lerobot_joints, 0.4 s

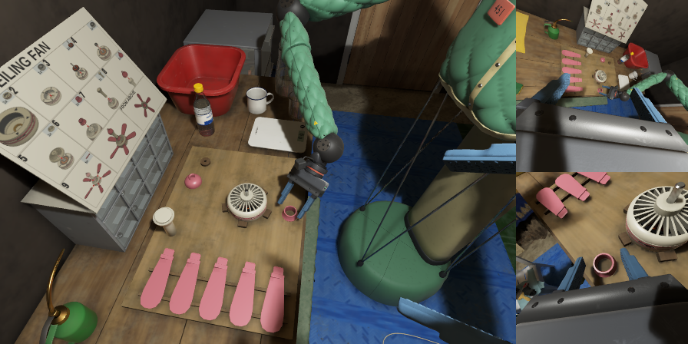R joints 69 24 -114 113 5 -52 -97, 614 133 52, 55 50 -67, 68 -73 1, 64. L joints 15 62 26 120 -78 88 11, 602 505 598, 52 -61 -60, -49 -79 38, 110. Torso joints 796. Camera 745 593 792, -5 -63 -77, -100 9 -1
{"right_j1.pos": 68.7, "right_j2.pos": 24.3, "right_j3.pos": -114.1, "right_j4.pos": 113.0, "right_j5.pos": 4.9, "right_j6.pos": -52.0, "right_j7.pos": -96.6, "right_grip.pos": 59, "left_j1.pos": 14.6, "left_j2.pos": 61.7, "left_j3.pos": 25.7, "left_j4.pos": 119.9, "left_j5.pos": -77.8, "left_j6.pos": 88.1, "left_j7.pos": 10.5, "left_grip.pos": 100, "t1.pos": 796.1}

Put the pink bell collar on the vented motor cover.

{"right_j1.pos": 67.6, "right_j2.pos": 24.1, "right_j3.pos": -114.3, "right_j4.pos": 111.8, "right_j5.pos": 3.7, "right_j6.pos": -51.3, "right_j7.pos": -96.3, "right_grip.pos": 59, "left_j1.pos": 14.6, "left_j2.pos": 61.7, "left_j3.pos": 25.8, "left_j4.pos": 119.9, "left_j5.pos": -77.8, "left_j6.pos": 88.1, "left_j7.pos": 10.5, "left_grip.pos": 100, "t1.pos": 796.3}
